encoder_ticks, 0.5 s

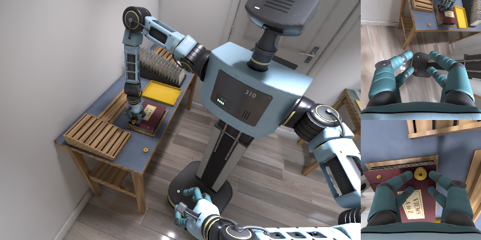R joints -29 116 -42 117 -107 15 -70, 217 -471 865, 0 0 -100, 29 -96 0, 30, tips 19 -23 131, 19 23 131, -19 23 131, -19 -23 131. L joints 82 48 -85 95 -56 73 -123, 453 80 1112, -24 -63 -74, -90 -14 41, 31, tips 19 24 131, 19 -23 131, -19 -23 131, -19 23 131. Torso joints 815. Base. Camera 638 140 1667, -56 -39 -73, -66 74 11
1718,3362,1568,3384,826,2223,1253,30,19,-23,131,19,23,131,-19,23,131,-19,-23,131,2986,2592,1085,3124,1411,2880,654,31,19,24,131,19,-23,131,-19,-23,131,-19,23,131,815,0,0,2048

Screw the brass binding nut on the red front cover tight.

1462,3528,1687,3333,682,2037,728,30,19,-23,131,19,23,131,-19,23,131,-19,-23,131,2987,2593,1086,3126,1411,2880,655,31,19,23,131,19,-24,132,-19,-23,131,-19,23,131,814,0,0,2048
